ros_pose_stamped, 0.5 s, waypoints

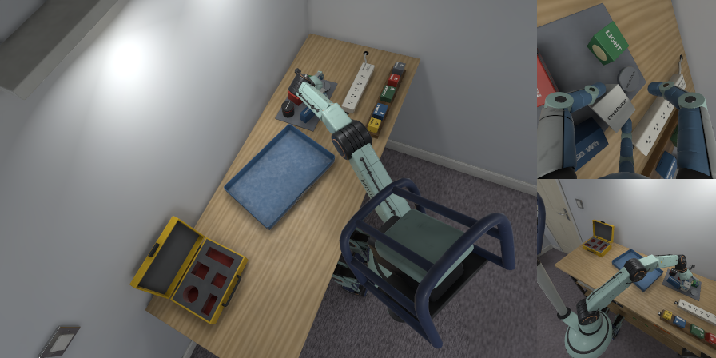R 504 -533 941, -3 -67 -75, -88 -34 33, 68, tips 0 -42 147, 37 21 147, -37 21 147. Base. Camera 123 391 2085, 30 -33 -90, -89 -44 -14
pose: {position: {x: 0.5036, y: -0.5331, z: 0.9415}, orientation: {x: 0.800, y: -0.482, z: 0.172, w: 0.313}}
gripper: {position: 0.0684}
thumb: {thumb_x: 0.0000, thumb_y: -0.0416, thumb_z: 0.1469}
index: {index_x: 0.0368, index_y: 0.0213, index_z: 0.1467}
middle: {middle_x: -0.0368, middle_y: 0.0213, middle_z: 0.1467}
base: {forward: 0.0000, left: 0.0000, turn_left: 0.000}

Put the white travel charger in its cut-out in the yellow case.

pose: {position: {x: 0.5034, y: -0.5330, z: 0.9497}, orientation: {x: 0.799, y: -0.483, z: 0.176, w: 0.312}}
gripper: {position: 0.0468}
thumb: {thumb_x: 0.0000, thumb_y: -0.0318, thumb_z: 0.1452}
index: {index_x: 0.0245, index_y: 0.0139, index_z: 0.1442}
middle: {middle_x: -0.0239, middle_y: 0.0132, middle_z: 0.1440}
base: {forward: -0.0001, left: 0.0000, turn_left: 0.000}
